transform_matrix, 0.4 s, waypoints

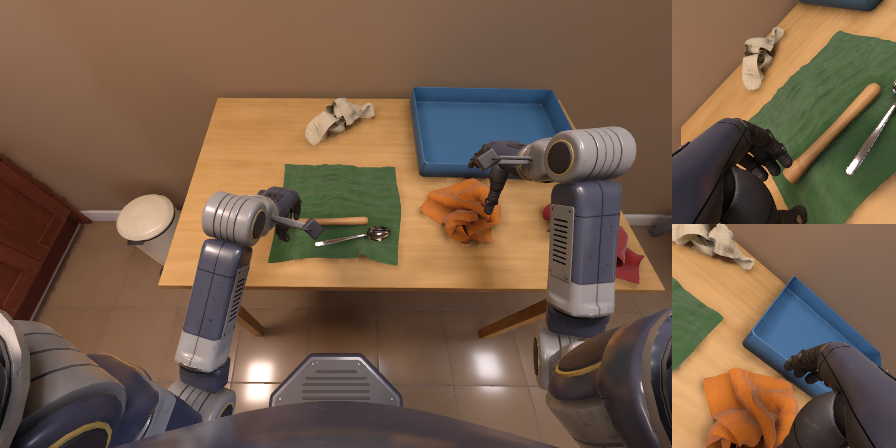R 473 -299 1034, 0 0 -100, 100 0 0, 96, tips 15 -11 123, 21 105 125, 4 106 125, -13 105 122, -28 103 103. L 419 99 962, 0 0 -100, -98 21 0, 40, tips 15 -20 124, 21 -74 125, 4 -74 126, -13 -75 122, -28 -76 109. Base. Head 0 60. Camera 100 -1 1522, 50 0 -87, 0 -100 0
right matrix: -0.003 1.000 -0.002 0.473 1.000 0.003 0.002 -0.299 0.002 -0.002 -1.000 1.034; gripper: 0.096; thumb: 0.015 -0.011 0.123; index: 0.021 0.105 0.125; middle: 0.004 0.106 0.125; ring: -0.013 0.105 0.122; little: -0.028 0.103 0.103
left matrix: -0.207 -0.978 -0.002 0.419 -0.978 0.207 0.000 0.099 0.000 0.002 -1.000 0.962; gripper: 0.040; thumb: 0.015 -0.020 0.124; index: 0.021 -0.074 0.125; middle: 0.004 -0.074 0.126; ring: -0.013 -0.075 0.122; little: -0.028 -0.076 0.109
base: 0.000 0.000 0.000
head: 0.000 1.045

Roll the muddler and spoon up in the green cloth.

right matrix: -0.029 1.000 -0.003 0.459 1.000 0.029 0.003 -0.280 0.003 -0.003 -1.000 1.025; gripper: 0.087; thumb: 0.015 -0.003 0.125; index: 0.021 0.097 0.126; middle: 0.004 0.098 0.126; ring: -0.012 0.097 0.122; little: -0.028 0.100 0.105
left matrix: -0.198 -0.980 -0.003 0.416 -0.980 0.198 0.000 0.101 0.000 0.003 -1.000 0.957; gripper: 0.038; thumb: 0.015 -0.021 0.124; index: 0.020 -0.074 0.125; middle: 0.004 -0.073 0.126; ring: -0.013 -0.074 0.122; little: -0.028 -0.075 0.109
